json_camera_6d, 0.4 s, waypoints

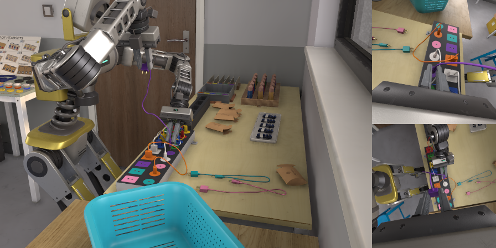R -129 -185 1135, 9 77 63, 97 9 -24, 22. L -53 55 1274, -20 88 -43, -96 -10 25, 11. Base. Camera 1320, 0 -94 -34
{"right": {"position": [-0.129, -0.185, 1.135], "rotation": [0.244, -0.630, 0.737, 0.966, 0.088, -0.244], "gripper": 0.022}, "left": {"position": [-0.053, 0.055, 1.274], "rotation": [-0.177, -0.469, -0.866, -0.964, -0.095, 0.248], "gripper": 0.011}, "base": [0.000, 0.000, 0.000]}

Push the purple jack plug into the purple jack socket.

{"right": {"position": [-0.129, -0.185, 1.135], "rotation": [0.243, -0.631, 0.737, 0.966, 0.088, -0.244], "gripper": 0.000}, "left": {"position": [-0.054, 0.070, 1.274], "rotation": [-0.177, -0.469, -0.865, -0.964, -0.094, 0.248], "gripper": 0.000}, "base": [0.000, 0.000, 0.000]}
